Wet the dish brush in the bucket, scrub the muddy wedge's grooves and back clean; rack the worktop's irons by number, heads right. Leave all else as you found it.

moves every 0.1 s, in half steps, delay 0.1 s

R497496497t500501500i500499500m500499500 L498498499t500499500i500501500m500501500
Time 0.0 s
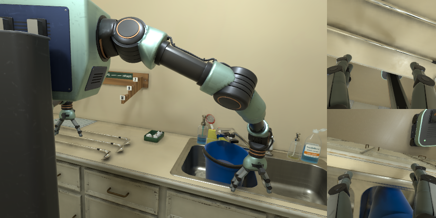C513 R597618426500600500400500506126t500425646i512574647m488574647e550512381 L365604520500600500600500494126t500575645i512426647m488426647e360554440

R490496502t500509500i500491500m500491500 L499490502504504501500t500491500i500509500m500509500
R480496512498502499500t500512500i500488500m500488500 L499478507509512502500t500488500i500512500m500512500
R460494527495502496500t500511500i500489500m500489500 L502458517519522505500t500489500i500511500m500511500
R439492540491502495500t500508499i500490499m500490499 L504436529530536511500t500491500i500511500m500511500
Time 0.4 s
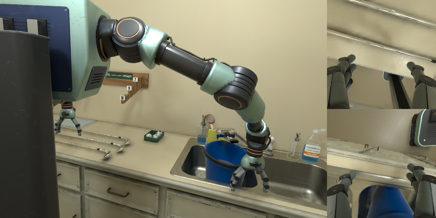C513 R595618428500600499400500507112t500435646i512564647m488564647e550512381 L365602521499600504599502488112t500566646i512436647m488436647e360554440

R420486554489504494500t500507500i500489500m500489500 L507414539540546514500t500493500i500511500m500511500
R406482562489506491500t500506500i500489500m500489500 L508396548546556519500t500494500i500510500m500510500
R394476564493506489500t500506500i500488500m500488500 L508390550549558522500t500494500i500504500m500504500
R391472558497504487500t500507500i500489500m500489500 L508388550549558525500t500494500i500503500m500503500
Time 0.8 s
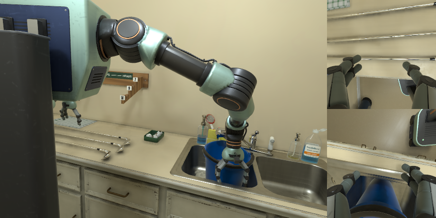C513 R578615439506599492401506509092t500443646i512551647m488551647e550513382 L367583531494594534589520459092t500557646i512448647m488448647e365555436

R391464555502504488500t500508500i500489500m500489500 L508388550550556530500t500501500i500503500m500503500
R389458554508502491500t500508500i500489500m500489500 L509386549552554534500t500492501i500512500m500512500
R390452553515500491500t500509500i500495500m500495500 L509392546548550533500t500497500i500501500m500501500
R396450549518496494500t500509500i500495500m500495500 L508406540543542530500t500490500i500506500m500506500
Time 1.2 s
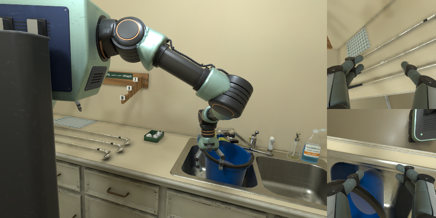C513 R556608451514599494402514512070t500452646i512539647m488539647e548518382 L370560542496575566560555442081t500552647i512454647m488454647e369556434

R398446549521490499500t500509500 L506426531534532525500t500501499i500495500m500495500
R403442553524486502500t500500499i500498500m500498500 L505450519525522517500
R405438557527482504500t500506499i500492499m500492499 L501470511515512510500
R409436555528478507500t500504500i500499500m500499500 L499488502
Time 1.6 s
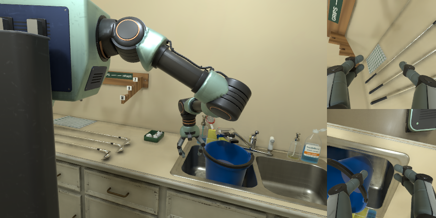C513 R536597463515598511401514507060t500459645i512536647m488536647e547520381 L371546549500559581538575446082t500550646i512451647m488451647e369556435

R412430555528476510500t500509499i500495499m500495499
R415426554528474510500t500502500i500503500m500503500 L498498496500500500500
R420424554527474511500 L498500499
R419418552527472514500
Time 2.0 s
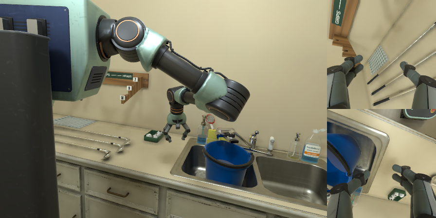C513 R519583475505595532401508492050t500465645i512533646m488533646e547521383 L371545549500558582537576446084t500551646i512450647m488450647e369556435

R424416549526472513500
R422414548526472513500 L497498497
R425412545526472513500
R429408543526474513500
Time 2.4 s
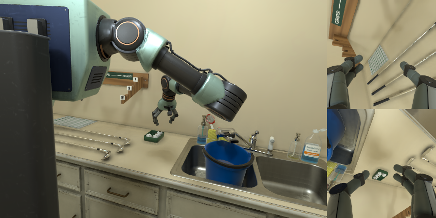C513 R503566486489587547404502474054t500464645i512535646m488535646e546522388 L371546549500558582537576446084t500551646i512450647m488450647e369556435

R430404541527474514500
R430404539526472516500
R431402537526472516500
R434402537525472517500
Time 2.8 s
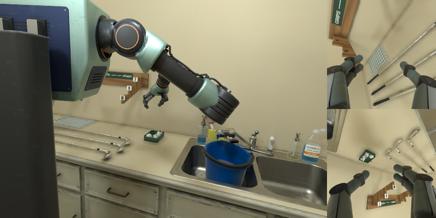C513 R488546495471576558410499456054t500464645i512535646m488535646e544527395 L371546549500558582537576446084t500551646i512450647m488450647e369556435

R435400535525470517500
R435400535525470517500
R439406533523472516500
R446414528521474515500
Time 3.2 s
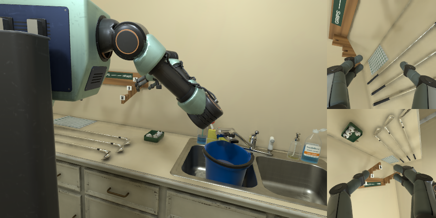C513 R475526503450561562422498438054t500464645i512535646m488535646e537535407 L371546549500558582537576446084t500551646i512450647m488450647e369556435

R460434521517480511500
R471456513511486509500
R483474505506492505500
hold
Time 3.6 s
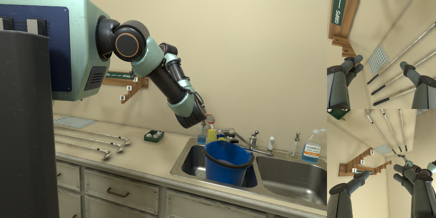C513 R467514507438551560431499428054t500464645i512535646m488535646e528540420 L371546549500558582537576446084t500551646i512450647m488450647e369556435

hold
hold
hold
R498498499
hold
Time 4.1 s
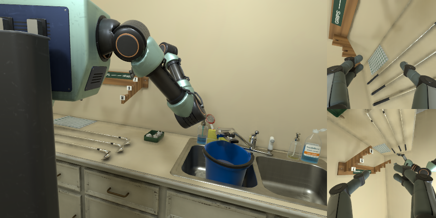C513 R467513507437550560431500428054t500464645i512535646m488535646e527540421 L371546549500558582537576446084t500551646i512450647m488450647e369556434

L495496496
hold
hold
hold
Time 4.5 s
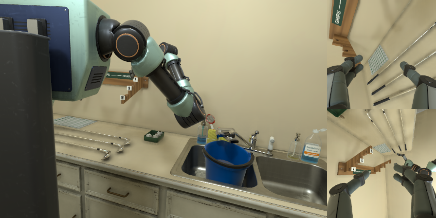C513 R467513508437550560431500428054t500464645i512535646m488535646e527540421 L371545549500558582537576446084t500551646i512450647m488450647e369556435

hold
B500496499
B501490498
B501481496
B502474494
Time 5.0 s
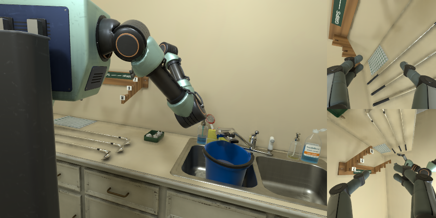C513 R468513507438550560431500428054t500464645i512535646m488535646e528540421 L372546549501558582537576446084t500551646i512450647m488450647e370556435

B502467492
B503460490
B503454489
B503449488
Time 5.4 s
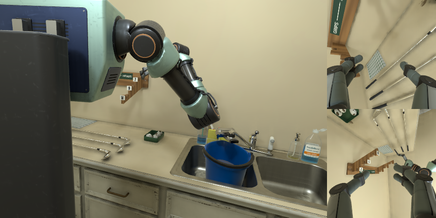C513 R484513506439550561429500429054t500464645i512535646m488535646e542540418 L389546550503558582536576445084t500551646i512450647m488450647e384556436

B503444487
B504437485
B504435485
B504430484
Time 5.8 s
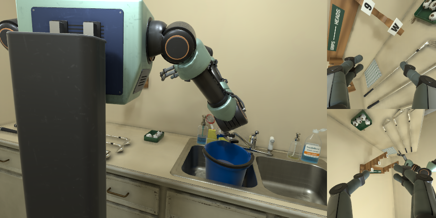C513 R511513504441550563427500432054t500464645i512535646m488535646e566540413 L417545550506558581534576444084t500551646i512450647m488450647e409556437

B504428483
B505426482
B505424482
B504423482
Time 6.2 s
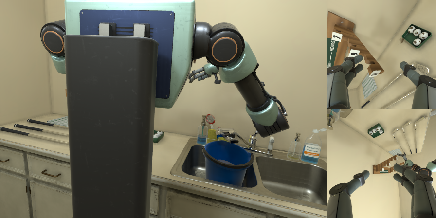C513 R547513498444550566423500436054t500464645i512535646m488535646e597540406 L456545550509558581531576442084t500551646i512450647m488450647e441556437

B504421482
B504425482
B505425482
B504428483
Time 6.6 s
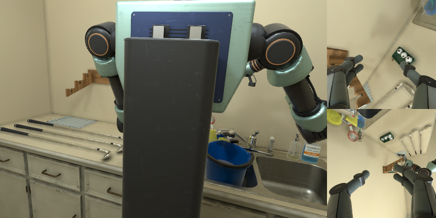C513 R585513491448550569420500440054t500464645i512535646m488535646e630540396 L496545547513558581528576441084t500551646i512450647m488450647e476556435

B504429484
B504433484
B504439485
B504443486
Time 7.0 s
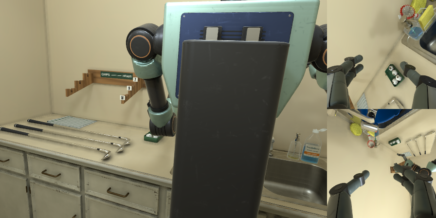C513 R619513483451550571418500443054t500464645i512535646m488535646e659540386 L533545543517558580525576440084t500551646i512450647m488450647e507556431

B503449488
B503453489
B502460491
B502467493
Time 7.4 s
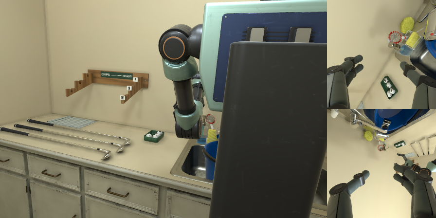C513 R644513475453550573416500446054t500464645i512535646m488535646e680540377 L561545538520558579523576439084t500551646i512450647m488450647e530556428

B502474494
B502481495
B501490497
hold
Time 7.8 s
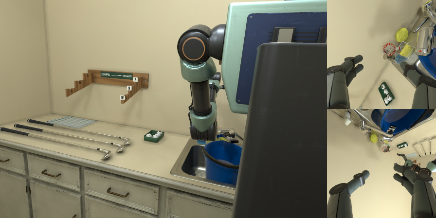C513 R658513470455550574415500448054t500464645i512535646m488535646e692540372 L575545535521558579522576439084t500551646i512450647m488450647e542556426

hold
hold
hold
hold
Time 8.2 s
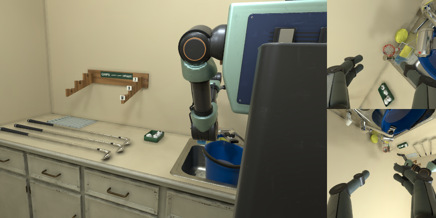C513 R657513471455550574414500448054t500464645i512535646m488535646e693540372 L575545536522558579522576438084t500551646i512450647m488450647e543556426

hold
hold
hold
hold
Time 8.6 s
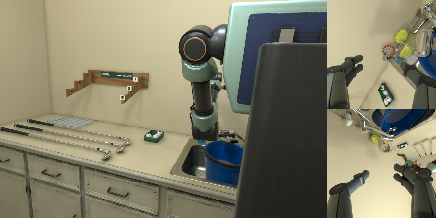C513 R658513470455550574414500448054t500464645i512535646m488535646e693540371 L576545535522558579522576438084t500551646i512450647m488450647e544556426

hold
L499508504
L503518513
L505536525499502502500
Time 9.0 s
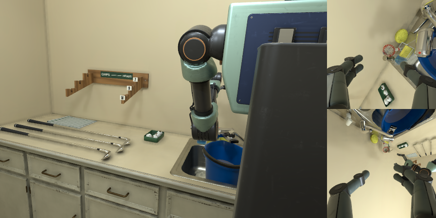C513 R658513471455550574414500448054t500464645i512535646m488535646e693540371 L576546536522558579522576438084t500551646i512450647m488450647e544556426

L508550535499504502500
L509564543499504502500
L511570547500504503500
L511570547500504503500
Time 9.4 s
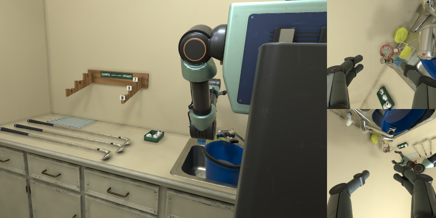C513 R658513470455550574414500448054t500464645i512535646m488535646e693540371 L578556543523559578519575437084t500551646i512450647m488450647e542555429

L510568544
L510556539500502500500
L507542529500502500500
L503522515
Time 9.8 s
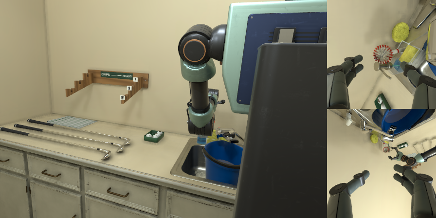C513 R658513471455550574414500448054t500464645i512535646m488535646e693540371 L580570552523559577517575437084t500551646i512450647m488450647e541553434

L499510504
L497500500
hold
hold
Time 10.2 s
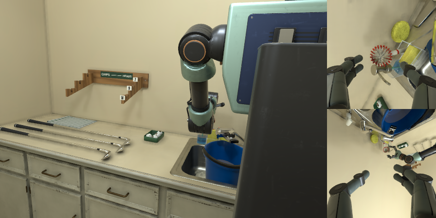C513 R658513471455550574414500448054t500464645i512535646m488535646e693540371 L581573555524559577517575437084t500551646i512450647m488450647e541552435

hold
L502508510499502502500t500494500i500503500m500503500
L507518523t500493500i500504500m500504500
L511526534
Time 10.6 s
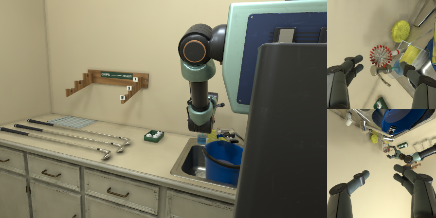C513 R658513470455550574414500448054t500464645i512535646m488535646e693540371 L582575556524560576516575436080t500549646i512451647m488451647e541551436

L511530537t500498500i500504500m500504500
L511526534i500504500m500504500
L507520526i500504500m500504500
L505512517500502500500t500498500i500505500m500505500
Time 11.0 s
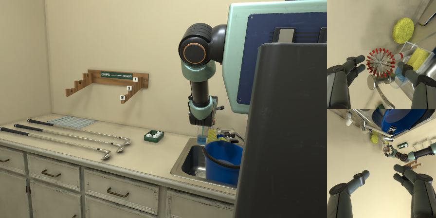C513 R658513471455550574414500448054t500464645i512535646m488535646e693540371 L584581564524560576516575436072t500545646i512456647m488456647e543546443

L501506508t500496500i500505500m500505500
Lt500496500i500505500m500505500
L498498499t500495500i500505500m500505500
Lt500495500i500505500m500505500
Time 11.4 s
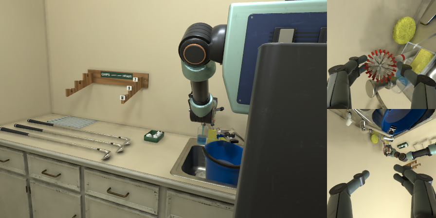C513 R658513471455550574414500448054t500464645i512535646m488535646e693540371 L585582566524560576515575436064t500542646i512461647m488461647e543544446

Lt500495500i500505500m500505500
Lt500499500i500501500m500505500
Lt500501500m500505500
Lm500501500
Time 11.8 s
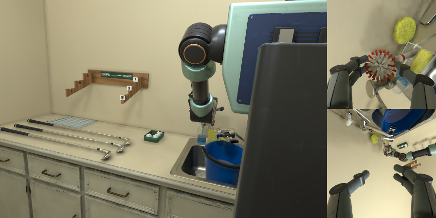C513 R658513471455550574414500448054t500464645i512535646m488535646e693540371 L585582566524560576515575436058t500539646i512463647m488466647e544544446

Lt500491499i500507499m500506499
Lt500481496i500513497m500511497
Lt500475494i500518496m500517496
hold
Lt500476494i500519496m500517496
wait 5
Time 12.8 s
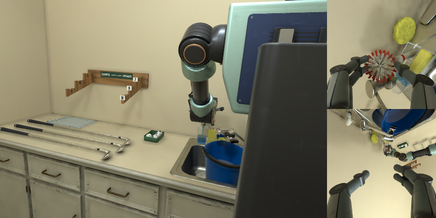C513 R658513471455550574414500448054t500464645i512535646m488535646e693540371 L585582566524560576515575436053t500537645i512464646m488468646e544544446

hold
L498490496502500501500
L502482494502500504500
L506468492504500508500
L508454494507500511500
L508436494507500511500
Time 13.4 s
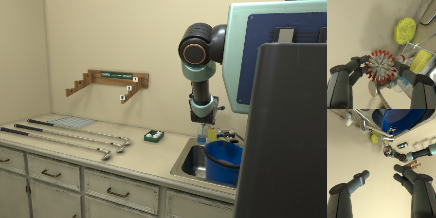C513 R658513471455550574414500448054t500464645i512535646m488535646e693540371 L586579566523560577513576437053t500537645i512464646m488468646e545544445

L504422495505500509500
L498408499504498508500
L494400501
L495402496497500497500
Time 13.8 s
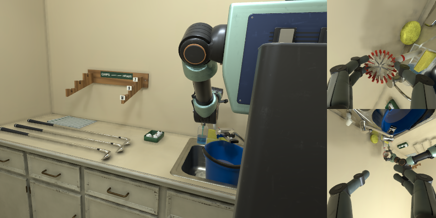C513 R658513470455550574414500448054t500464645i512535646m488535646e693540371 L587565565518558579507579440053t500537645i512465646m488468646e548543445

L499412492490500490500
L507422482482500478500
L516440471474498466500
L524458461463500454500
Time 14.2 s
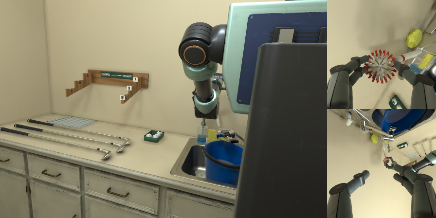C513 R658513471455550574414500448054t500464645i512535646m488535646e693540371 L587547564522562575513575435053t500537645i512465646m488468646e548539449

R498500496499500502500 L533474450456500449500
R498506499495502509500 L539494439452502448500
R498516499490506518500 L544510433449504451500
R498532499481510533500 L549524427445508453500
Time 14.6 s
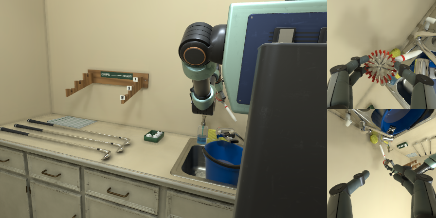C513 R658514471454550573414497449054t500464645i512535646m488535646e693540371 L595542554544570556534545417053t500537645i512464646m488468646e545537453

R501546498472514547500 L553534419443510456500
R503558500466518560500 L557548415440510459500
R503566500462522569500 L560556410440512459500
R503568500460524571500 L559560409442512461500
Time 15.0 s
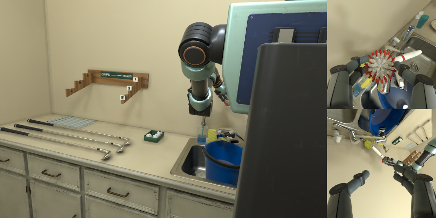C513 R658523471446547570416462460054t500464645i512535646m488535646e692542365 L606548537568569525536499407053t500537645i512464646m488468646e543538452

R503570500459526572500 L557562407441512462500
R501566498460524568500 L556558412445510466500
R501562498463522565500 L552556416448508468500
R501552498469520554500 L542548429456506475500
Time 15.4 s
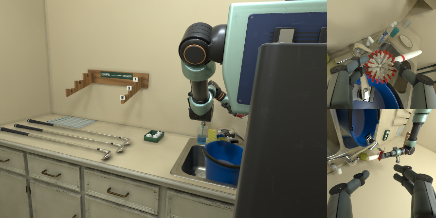C513 R659537471436536568444418491054t500464645i512535646m488535646e688546358 L619560518585552494522454414053t500537645i512464646m488468646e543543447

R501540498476516542500 L531536446465506479500
R500522497485510524500 L518518468482504488500
R497512497493506512500 L507510482489502494500
R497502497497502503500 L501502493
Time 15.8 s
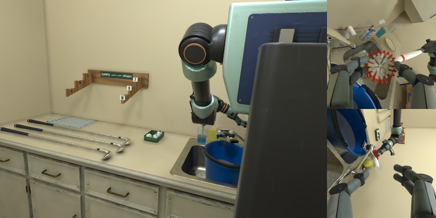C513 R659546471434528569472405512054t500464645i512535646m488535646e683549355 L627568507591536480511432428053t500537645i512464646m488468646e545545444

hold
hold
R498498499
R497500500t500504500i500496500m500496500
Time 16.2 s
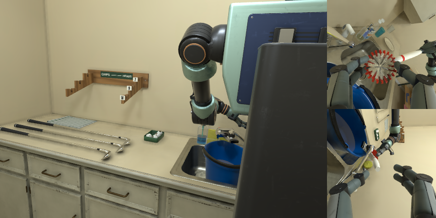C513 R659546471434528570474404513054t500464645i512535646m488535646e683549354 L627569506591535479510431429053t500537645i512464646m488468646e545545444

R491506505i500495500m500495500
R483514512502502501500t500505500
R475524521t500505500i500495500m500495500
R467530528502502501500t500504500i500495500m500495500
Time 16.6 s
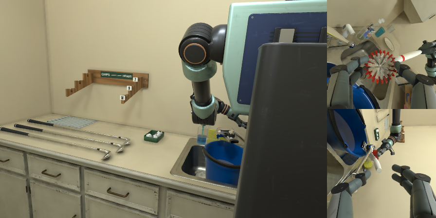C513 R658549473434527570475404513046t500468645i512531646m488531646e680551356 L627569506591535479511431429053t500537645i512464646m488468646e545545444

R462530534502500501500t500504500i500495500m500495500
R463528537t500504500i500495500m500495500
R464526538t500504500i500495500m500495500
R465524533t500504500i500495500m500495500
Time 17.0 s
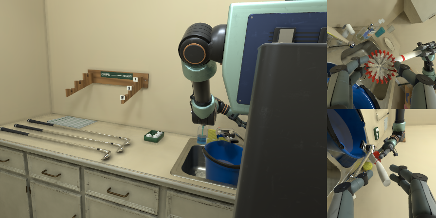C513 R651555481434526571475404512035t500473645i512525646m488525646e669557364 L627569506591535479511431429053t500537645i512464646m488468646e545545444

R469518529t500504500i500495500m500495500
R475512521t500504500i500495500m500495500
R487506510t500504500i500495500m500495500
Rt500504500i500495500m500495500
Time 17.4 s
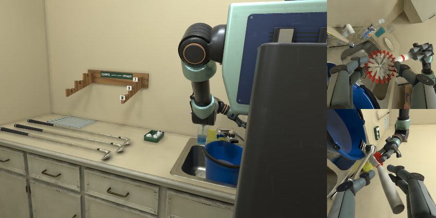C513 R645559487434526571475404512025t500478645i512519646m488519646e660560370 L627569506591535479510431429053t500537645i512464646m488468646e545545444

Rt500504500i500495500m500495500
R500498497t500504500i500495500m500495500
Rt500504500i500495500m500495500
Rt500504500i500495500m500495500
